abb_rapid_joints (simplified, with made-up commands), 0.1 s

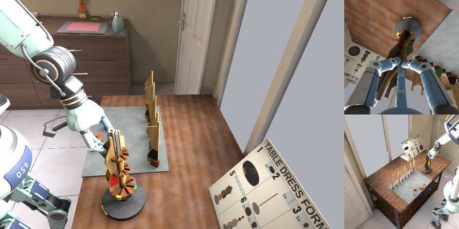R joints 9 3 132 -8 19 -92, 406 -77 261, 34 -11 -93, 2 99 -11, 0, tips 0 -10 146, 1 5 143, -8 3 146. Torso joints 305. Base. Camera 554 -508 717, 8 79 -61, 100 -4 7
MoveAbsJ [8.7,2.6,132.3,-7.6,19.1,-91.9], v10, fine, tool0;
g_MoveTo 0.5;
Set_thumb [0.0,-10.4,145.5];
Set_index [1.3,5.2,143.0];
Set_middle [-8.3,3.2,146.5];
Set_torso [304.8];
Set_base [0.0,0.0,0.0];

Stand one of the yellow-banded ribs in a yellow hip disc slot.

MoveAbsJ [8.8,3.8,132.2,-8.0,18.1,-91.6], v50, fine, tool0;
g_MoveTo 11.5;
Set_thumb [1.0,8.6,134.5];
Set_index [-14.0,-8.1,129.1];
Set_middle [15.7,-8.8,128.5];
